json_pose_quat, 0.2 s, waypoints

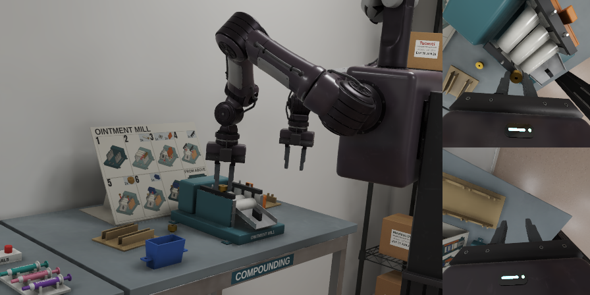R 460 -359 151, 0 0 -100, -95 -32 0, 40. L 487 40 141, 0 0 -100, -86 -51 0, 26. Base. Camera -427 1528 549, 52 -84 -17, -84 -54 8
{"right": {"position": [0.460, -0.359, 0.151], "rotation": [0.002, -0.813, 0.583, 0.000], "gripper": 0.040}, "left": {"position": [0.487, 0.040, 0.141], "rotation": [0.002, -0.870, 0.494, 0.000], "gripper": 0.026}, "base": [0.000, 0.000, 0.000]}

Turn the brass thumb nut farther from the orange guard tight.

{"left": {"position": [0.486, 0.040, 0.141], "rotation": [0.002, -0.811, 0.586, 0.000], "gripper": 0.018}}
